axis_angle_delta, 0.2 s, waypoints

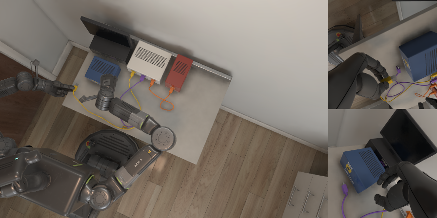R 465 6 146, 4 2 -100, 87 48 5, 20, tips 15 29 124, 24 64 125, 6 65 125, -10 41 66, -21 39 59. L 385 185 111, 26 -95 -17, -1 -18 98, 6, tips 15 -37 123, 23 -58 125, 6 -58 125, -10 -43 56, -22 -42 51. Base. Camera 290 -368 1363, 14 6 -99, 38 -93 0

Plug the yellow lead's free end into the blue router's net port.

right position: 0.0 0.0 0.0; rotation: 0.99 0.10 0.11 0.1; thumb: 0.0 0.0 0.0; index: 0.0 0.0 0.0; middle: 0.0 0.0 0.0; ring: 0.0 0.0 -0.1; little: 0.1 0.0 0.0
left position: 0.0 -0.1 0.0; rotation: 0.99 -0.05 -0.13 0.2; gripper: 0.0; thumb: 0.8 -4.9 -3.6; index: -0.5 3.0 -1.7; middle: -0.3 2.7 -1.7; ring: 0.0 0.0 0.0; little: 0.1 0.1 0.1
base: -0.1 1.7 0.6
